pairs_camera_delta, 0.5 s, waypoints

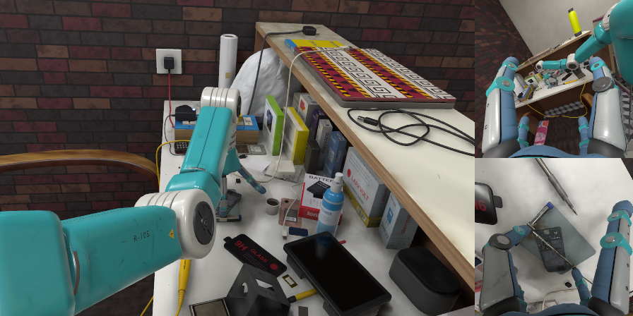R -35 83 837, -2 86 50, -11 -50 86, 94, tips 0 -54 123, 96 0 109, 0 53 123, -92 0 112. L -578 -59 421, 97 0 26, 25 22 -94, 126, tips 0 73 123, 73 0 123, 0 -73 123, -73 0 123. Camera 528, 7 -86 -51

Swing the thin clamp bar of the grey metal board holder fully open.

R: position x=+16 y=+0 z=+7 rotation rx=+0.1 ry=+0.3 rz=-0.5 grip=-27 thumb thumb_x=+0 thumb_y=+8 thumb_z=+1 index index_x=-2 index_y=+0 index_z=+1 middle middle_x=+0 middle_y=-12 middle_z=-1 ring ring_x=-2 ring_y=+0 ring_z=-2 | L: position x=+0 y=+0 z=+0
